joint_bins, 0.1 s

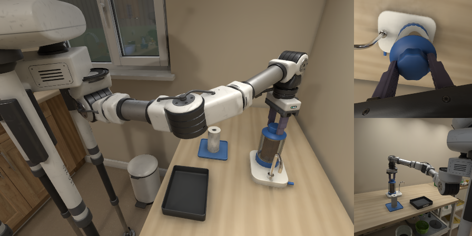R joints 50 95 -81 69 -88 100 -153, 843 -161 189, 0 -1 -100, 12 99 -1, 46. Torso joints 676. Base. Camera 406 -607 555, 16 85 -50, 97 -22 -6

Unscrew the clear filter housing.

127 128 128 127 128 128 145 137 128 128 128 128
